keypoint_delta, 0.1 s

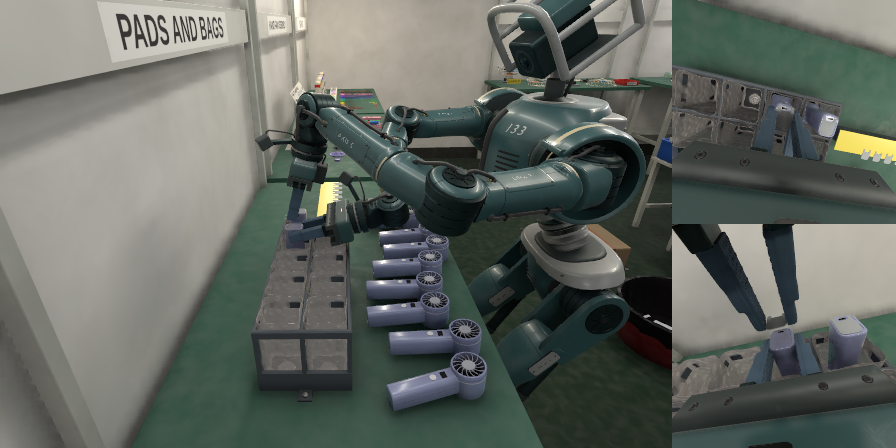R -93 393 744, -97 25 1, 1 0 100, 29. L -94 344 744, -27 96 0, 1 0 100, 22. Base. Camera 1351, -1 45 89, 100 2 0

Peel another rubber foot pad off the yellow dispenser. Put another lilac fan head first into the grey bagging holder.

R500500500500500509500500491 L503514500500500495500500507 B500500500
